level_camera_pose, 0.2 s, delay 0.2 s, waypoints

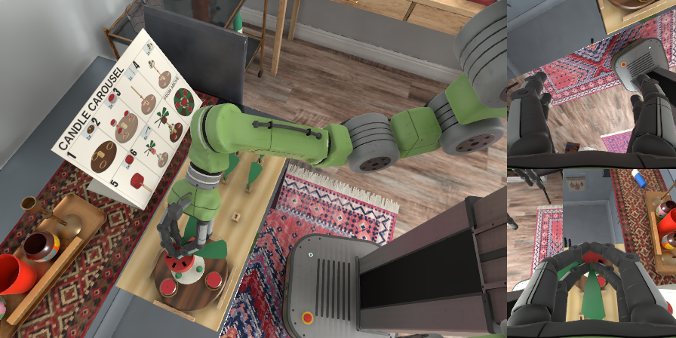R -123 624 138, -32 72 -61, -90 -4 43, 0, tips 18 -8 146, 18 5 146, -18 9 147, -18 -8 147. L -28 693 -109, -2 100 1, 70 1 71, 126, tips 18 74 147, 18 -74 147, -18 -74 147, -18 74 147. Base. Camera 894, 3 90 44, 100 -4 0
R469656284468572439410496543000t500500500i500500500m500500500r500500500 L493673223498600501570501571126t500500500i500500500m500500500r500500500 B500500500

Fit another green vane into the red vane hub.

R469656284453573451426498567001t500503499i500496498m500494498r500506498 L493673223498600501571501571126
